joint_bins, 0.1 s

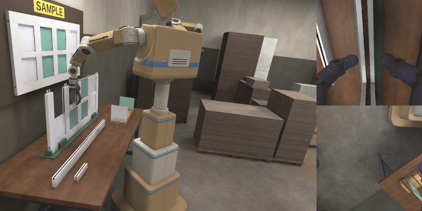R joints 116 2 71 133 83 30 38, 172 -497 1293, 0 0 -100, 0 100 0, 126, tips 0 -74 146, 0 74 147. L joints 75 33 -124 43 -50 19 -24, 443 447 966, -1 0 -100, 71 70 -1, 28, tips 0 22 146, 0 -22 147. Torso joints 748. Base. Camera -975 935 1453, 70 -65 -30, -65 -75 11

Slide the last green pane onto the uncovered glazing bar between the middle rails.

128 128 128 128 128 128 128 255 128 128 128 128 128 128 139 136 131 145 119 122 130 57 128 128 128 128 128 128 128 128 128 128
